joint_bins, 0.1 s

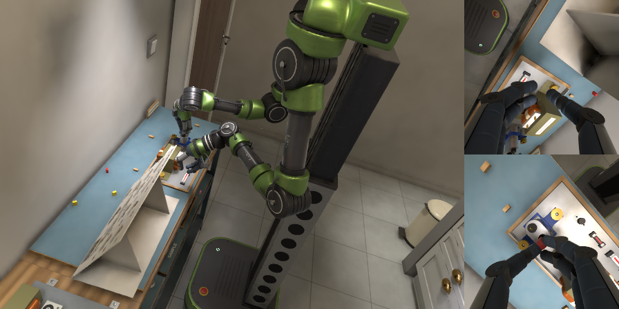R joints -26 -1 99 -42 -86 -121, 459 -136 134, -7 -16 -98, -79 62 -5, 0, tips 0 -8 146, 12 9 146, -12 4 145. L joints -48 -25 117 -56 -75 -90, 360 98 142, 34 0 -94, 80 53 29, 13, tips 0 15 146, 12 -15 147, -12 -14 147. Torso joints 832. Base. Camera 132 1035 1021, 6 -78 -62, -95 -24 21

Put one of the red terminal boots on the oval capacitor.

128 126 130 129 133 124 1 128 128 128 128 128 128 128 128 128 128 128 128 128 128 128 27 128 128 128 128 128 128 128 128 128 128 128 128 128
